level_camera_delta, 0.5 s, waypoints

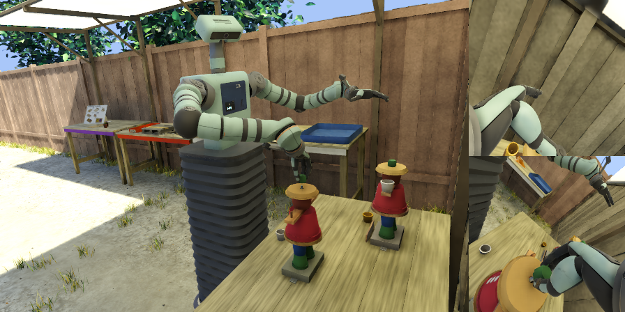R 195 376 973, 0 100 0, 70 0 71, 21, tips 13 22 104, 18 55 105, 3 56 105. L 532 174 1251, -24 26 -94, -97 0 25, 81, tips 13 28 93, 17 -105 96, 3 -106 94. Base. Camera 728, -2 28 96, 100 8 0

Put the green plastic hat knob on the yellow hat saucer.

R499512500500500500486t501520494i499486495m501491497 L500500500t500500500i501498497m500500500 B500500500
